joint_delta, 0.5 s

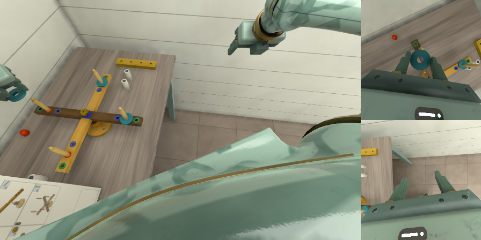R joints 79 83 -76 134 90 -98 -77, 412 -380 317, 47 -17 -86, -35 -94 -1, 68. L joints 70 53 -67 95 79 -96 -91, 580 349 264, 47 17 -87, 34 -94 0, 49. Torso joints 420. Base. Camera 99 -25 638, 43 -18 -89, -39 -92 0

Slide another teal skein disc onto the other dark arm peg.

L450499488493436564493490 B500500500
